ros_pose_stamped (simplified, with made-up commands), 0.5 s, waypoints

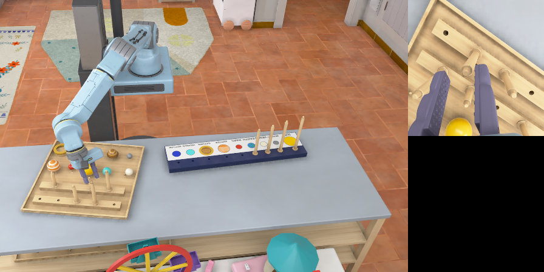R -171 -685 154, 23 -35 -91, -83 -56 1, 28. Camera 27 -1695 1199, 15 75 -65, 99 -15 5
pose: {position: {x: -0.1705, y: -0.6849, z: 0.1539}, orientation: {x: 0.862, y: -0.459, z: 0.189, w: 0.104}}
gripper: {position: 0.0281}

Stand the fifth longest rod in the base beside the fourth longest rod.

pose: {position: {x: -0.1621, y: -0.6872, z: 0.1108}, orientation: {x: 0.860, y: -0.462, z: 0.188, w: 0.106}}
